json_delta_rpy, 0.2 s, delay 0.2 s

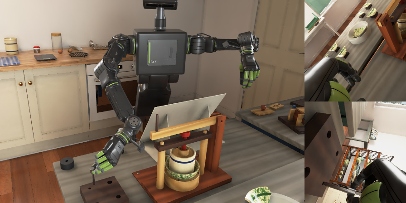R 673 -369 877, 1 -84 -55, 100 1 2, 3, tips 15 34 124, 17 60 125, 6 44 68, -9 40 60, -21 40 54. L 410 336 1099, 0 -1 -100, -99 13 0, 32, tips 15 -24 124, 24 -70 125, 7 -71 125, -10 -40 66, -21 -39 59. Base. Camera 1516 -327 1483, -91 18 -37, 18 98 3

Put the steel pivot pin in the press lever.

{"right": {"position": {"x": -15.2, "y": 43.3, "z": 25.9}, "rotation": {"roll": 9.7, "pitch": -2.7, "yaw": -8.2}, "grip": 0.00, "middle": {"middle_x": 0.0, "middle_y": 0.0, "middle_z": -0.9}, "little": {"little_x": -0.3, "little_y": 0.8, "little_z": -1.1}}, "left": {"position": {"x": -0.1, "y": 0.3, "z": -0.1}, "grip": 0.34}}
